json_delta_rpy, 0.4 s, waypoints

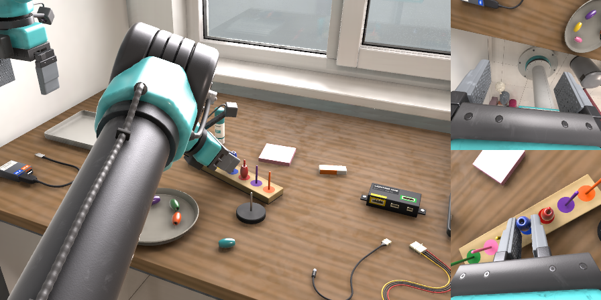R 844 -22 48, 54 -49 -68, -67 -74 0, 17. L 618 279 277, 0 0 -100, 0 -100 0, 94. Camera 28 -360 584, 80 34 -50, 39 -92 -1

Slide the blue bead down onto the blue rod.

{"right": {"position": {"x": -0.8, "y": 0.0, "z": -6.4}, "rotation": {"roll": 11.8, "pitch": 12.8, "yaw": 1.0}, "grip": 0.17}, "left": {"position": {"x": 0.0, "y": -0.1, "z": 0.0}}}
